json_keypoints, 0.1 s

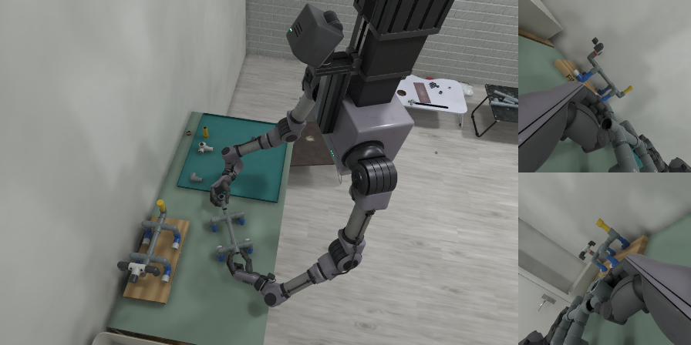R 447 -94 105, -7 100 -1, 100 7 -4, 19, tips 15 29 124, 22 62 125, 5 63 125, -12 42 56, -28 40 51. L 431 151 103, 7 -100 0, -100 -7 0, 19, tips 14 -28 124, 22 -63 125, 5 -61 125, -12 -43 56, -28 -40 51. Base. Camera 501 677 1428, -15 -55 -82, -97 22 3
{"right": {"points": [455.0, -214.2, 106.0, 427.4, -95.8, 106.1, 466.0, -93.1, 104.4], "thumb": [14.6, 29.0, 124.0], "index": [21.8, 62.2, 125.4], "middle": [5.0, 63.1, 125.0], "ring": [-11.7, 42.3, 56.4], "little": [-27.7, 39.8, 50.8]}, "left": {"points": [422.3, 270.6, 102.9, 411.3, 149.5, 102.9, 449.9, 152.2, 103.1], "thumb": [14.4, -28.5, 124.0], "index": [21.9, -63.1, 125.3], "middle": [5.0, -61.2, 125.4], "ring": [-11.8, -42.8, 55.6], "little": [-27.7, -39.9, 50.9]}, "base": [0.0, 0.0, 0.000]}

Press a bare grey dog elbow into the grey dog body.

{"right": {"points": [455.7, -221.2, 106.1, 435.6, -102.3, 105.7, 459.1, -100.7, 104.7], "thumb": [18.6, 61.9, 110.0], "index": [20.8, 44.2, 118.4], "middle": [5.0, 48.1, 118.0], "ring": [-11.7, 43.1, 55.6], "little": [-27.7, 40.8, 50.8]}, "left": {"points": [422.6, 269.6, 102.8, 418.5, 149.0, 103.0, 442.6, 150.6, 103.1], "thumb": [18.4, -61.5, 110.0], "index": [20.9, -45.1, 118.3], "middle": [5.0, -45.2, 117.4], "ring": [-11.6, -42.4, 56.2], "little": [-27.5, -39.9, 50.9]}, "base": [-0.1, -0.2, 0.000]}
